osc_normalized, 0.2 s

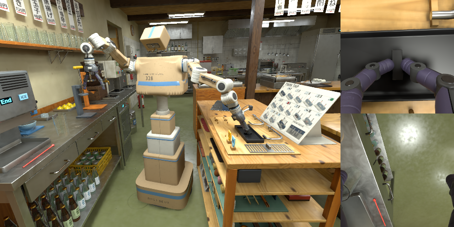R 489 -282 1140, 0 0 -100, 0 100 0, 126, tips 0 -74 146, 0 74 147. L 400 662 878, -13 48 -87, 97 26 0, 8, tips 0 13 145, 0 -12 146. Base. Camera 1408 522 1296, -91 -29 -30, -29 96 -4

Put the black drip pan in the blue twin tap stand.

[0.000, 0.000, 0.000, 0.000, 0.000, 0.000, -1.00, 0.000, 0.000, 0.000, 0.000, 0.000, 0.000, -0.002, 0.000, 0.001, 0.000, 0.000, 0.000, 1.00, 0.000, 0.000, 0.000, 0.000, 0.000, 0.000, 0.000, 0.000, 0.000]
